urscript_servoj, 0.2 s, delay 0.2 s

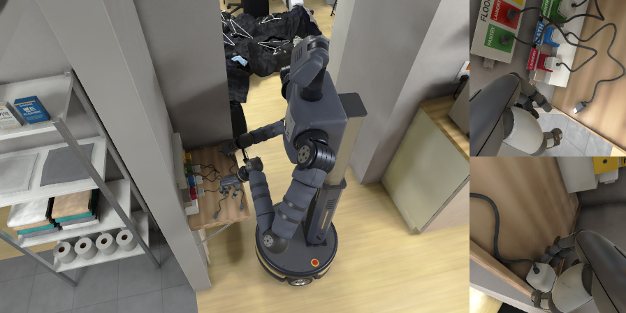R joints -16 13 -20 112 -33 -72 13, 379 -261 26, -5 -55 -84, 99 4 -9, 42, tips 15 18 124, 23 75 126, 6 75 125, -10 40 66, -22 39 60. L joints 32 37 -73 133 1 -95 42, 391 113 165, 17 34 -93, -89 45 0, 15, tips 15 -26 124, 15 -68 125, 7 -44 74, -10 -40 66, -22 -39 60. Torso joints 846. Base. Camera 331 887 1385, 1 -63 -78, -100 5 -6
servoj([-0.2757, 0.2223, -0.3473, 1.9604, -0.5699, -1.2519, 0.2318]) # right
rq_move(143) # right
set_thumb([0.015, 0.018, 0.124]) # right
set_index([0.023, 0.075, 0.126]) # right
set_middle([0.006, 0.075, 0.125]) # right
set_ring([-0.010, 0.040, 0.066]) # right
set_little([-0.022, 0.039, 0.060]) # right
servoj([0.5658, 0.6495, -1.2732, 2.3242, 0.0143, -1.6536, 0.7400]) # left
rq_move(214) # left
set_thumb([0.015, -0.026, 0.124]) # left
set_index([0.015, -0.068, 0.125]) # left
set_middle([0.007, -0.044, 0.074]) # left
set_ring([-0.010, -0.040, 0.066]) # left
set_little([-0.022, -0.039, 0.060]) # left
set_torso([0.846])
set_base([0.000, 0.000, 0.0000])

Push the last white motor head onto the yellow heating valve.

servoj([-0.2762, 0.2209, -0.3475, 1.9490, -0.5726, -1.2410, 0.2383]) # right
rq_move(160) # right
set_thumb([0.015, 0.024, 0.124]) # right
set_index([0.023, 0.070, 0.126]) # right
set_middle([0.006, 0.070, 0.125]) # right
set_ring([-0.010, 0.040, 0.067]) # right
set_little([-0.021, 0.039, 0.059]) # right
set_thumb([0.016, -0.026, 0.124]) # left
set_ring([-0.010, -0.041, 0.065]) # left
set_little([-0.021, -0.039, 0.059]) # left
